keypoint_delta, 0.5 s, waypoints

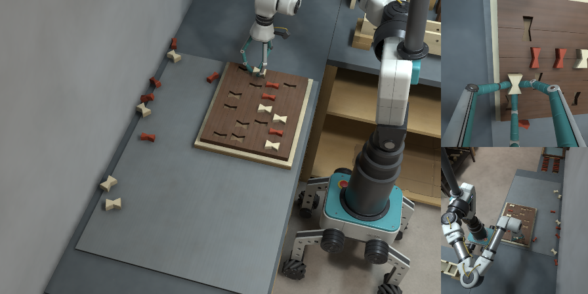R 161 1397 1489, -6 99 -11, -70 -12 -71, 22, tips 0 -17 199, 15 9 200, -15 9 199. Base. Camera 2259, 2 78 63, 100 -2 0

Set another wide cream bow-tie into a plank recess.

R500484499504500505499500497t500498500i502501499m499500500 B500500500
